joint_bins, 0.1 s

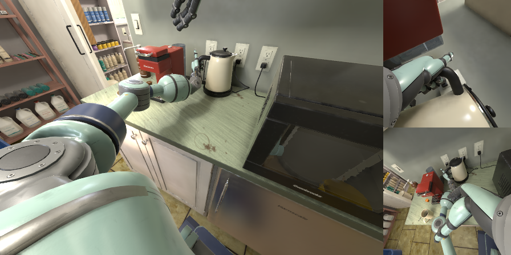R joints 129 -12 -74 74 -81 67 -58, 354 335 419, -27 76 -59, 92 3 -38, 96, tips 15 -12 123, 21 106 124, 4 106 125, -13 107 122. L joints 76 46 -91 54 137 45 46, 813 506 180, 94 -21 26, -20 -98 -9, 0, tips 66 -95 80, 22 -36 64, 5 -35 59, -12 -34 50. Torso joints 383. Camera 114 53 417, 57 46 -68, 63 -78 -1

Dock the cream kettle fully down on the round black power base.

128 128 128 128 128 128 128 255 128 128 128 128 128 128 128 128 128 128 128 128 128 128 128 128 128 128 128 0 128 128 128 128 128 128 128 128 128 128 128 128 128
